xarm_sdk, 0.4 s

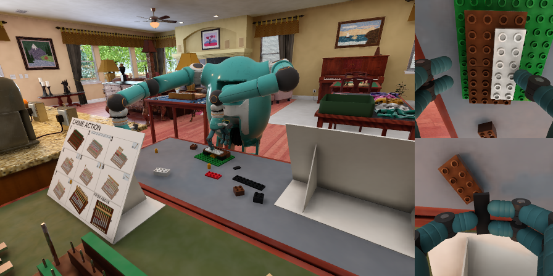R 609 -329 73, 0 1 -100, 9 100 1, 9, tips 0 -15 129, 12 12 131, -12 12 131. L 333 -8 59, -3 -2 -100, 92 -40 -2, 65, tips 0 41 141, 12 -41 143, -12 -41 143. Base. Camera 1238 314 436, -87 -36 -33, -37 93 -4
right.set_servo_cartesian([608.9, -329.3, 73.2, 179.6, -0.1, 174.9])
right.set_gripper_position(64)
right.move_thumb(0.0, -14.8, 129.4)
right.move_index(11.5, 11.8, 131.0)
right.move_middle(-11.5, 11.7, 131.1)
left.set_servo_cartesian([333.3, -7.6, 58.6, -178.9, 1.5, 66.6])
left.set_gripper_position(440)
left.move_thumb(0.0, 41.0, 141.4)
left.move_index(11.5, -41.4, 142.8)
left.move_middle(-11.5, -41.4, 142.5)
base.move(0.0, 0.0, 0.0)

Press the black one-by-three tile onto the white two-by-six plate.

right.set_gripper_position(0)
right.move_thumb(0.0, -6.6, 124.2)
right.move_index(11.5, 5.1, 127.5)
right.move_middle(-11.5, 3.0, 125.6)
left.set_servo_cartesian([333.4, -7.5, 63.2, -178.9, 1.5, 66.6])
left.set_gripper_position(449)
left.move_thumb(0.0, 42.4, 141.2)
left.move_index(11.5, -41.3, 143.0)
left.move_middle(-11.5, -41.3, 142.7)
base.move(0.0, 0.1, 0.0)
